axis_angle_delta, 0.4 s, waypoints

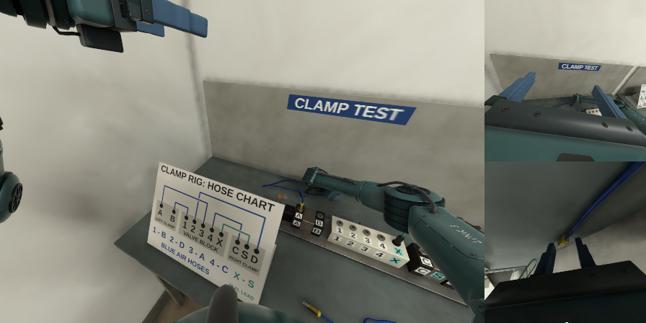R 595 -466 21, 16 -70 -69, 97 24 -1, 38. L 441 66 601, 67 -72 -18, -74 -68 -3, 110. Base. Camera 117 -8 579, 81 -7 -58, -9 -100 0

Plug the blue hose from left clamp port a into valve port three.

right position: 0.0 0.1 -0.8; rotation: 0.09 -0.94 0.32 0.2
left position: 0.0 0.0 0.0
base: 0.0 0.0 0.0
